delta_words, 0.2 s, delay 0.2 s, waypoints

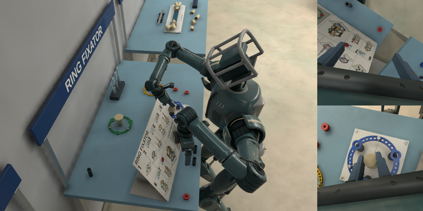R 46 1140 1201, 54 83 17, 33 -1 -95, 26. L 81 949 707, 0 100 0, 13 0 -99, 110. Base. Camera 1245, -2 69 72, 100 3 0

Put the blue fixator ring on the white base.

R right 1 down 26 away 1 tipaway 0 close 26 L right 0 B500500500
